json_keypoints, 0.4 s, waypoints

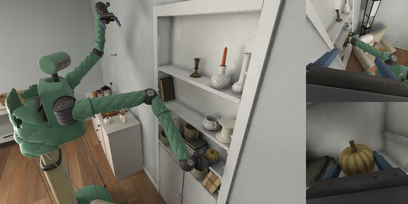R 841 -779 51, 99 -7 -14, -7 -100 0, 86. L 529 43 826, 13 -78 -61, -99 -10 -7, 110. Camera 120 -1299 852, 43 79 -44, 87 -49 -2
{"right": {"points": [722.2, -770.4, 68.4, 844.4, -726.0, 51.6, 837.0, -831.5, 51.3]}, "left": {"points": [513.6, 137.4, 899.0, 464.3, 36.6, 821.3, 593.3, 50.1, 830.8]}}

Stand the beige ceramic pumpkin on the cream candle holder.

{"right": {"points": [636.1, -763.1, 83.5, 758.3, -726.8, 67.2, 750.9, -818.5, 67.4]}, "left": {"points": [512.6, 137.7, 899.3, 463.4, 36.9, 821.5, 592.3, 50.5, 831.1]}}
